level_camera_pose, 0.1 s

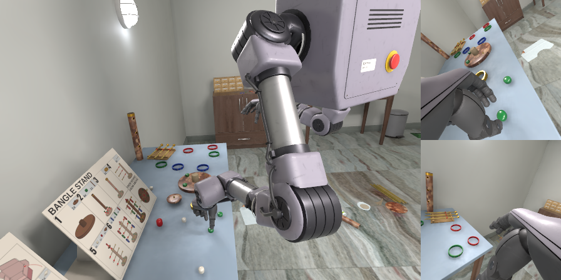R 195 368 1269, -48 88 1, -46 -26 85, 96, tips 15 -12 123, 26 105 124, 5 106 125, -16 106 122, -40 102 103. L -43 572 671, 0 100 0, 23 0 -97, 32, tips 14 -23 124, 23 -70 126, 5 -70 125, -11 -40 66, -27 -37 59. Base. Camera 1380, -3 36 93, 100 7 0
R549592567452588501454474585096t500500500i500500500m500500500r500500500l500500500 L489643418500600500523500403032t500500500i500500500m500500500r500500500l500500500 B500500500

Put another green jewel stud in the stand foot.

L489648418
